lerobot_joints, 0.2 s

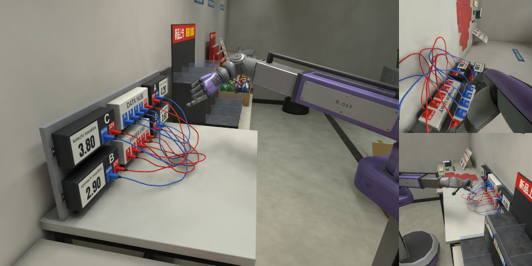R joints 58 97 144 60 -81 -143, 565 -491 1068, 73 -35 -59, 43 90 0, 64, tips 15 -10 122, 15 103 119, 6 36 87, -8 31 78, -18 32 70. Torso joints 618. Base. Camera 740 481 1354, -19 -90 -39, -98 20 2
{"j1.pos": 57.9, "j2.pos": 97.4, "j3.pos": 144.3, "j4.pos": 59.8, "j5.pos": -80.8, "j6.pos": -142.6, "grip.pos": 69, "thumb_x.pos": 15.4, "thumb_y.pos": -9.5, "thumb_z.pos": 121.8, "index_x.pos": 15.3, "index_y.pos": 103.1, "index_z.pos": 118.6, "middle_x.pos": 6.3, "middle_y.pos": 36.4, "middle_z.pos": 86.7, "ring_x.pos": -8.5, "ring_y.pos": 31.2, "ring_z.pos": 78.4, "little_x.pos": -18.4, "little_y.pos": 32.4, "little_z.pos": 70.1, "t1.pos": 618.4, "forward.pos": 0.0, "left.pos": 0.0, "turn_left.pos": 0.0}

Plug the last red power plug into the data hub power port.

{"done": true}
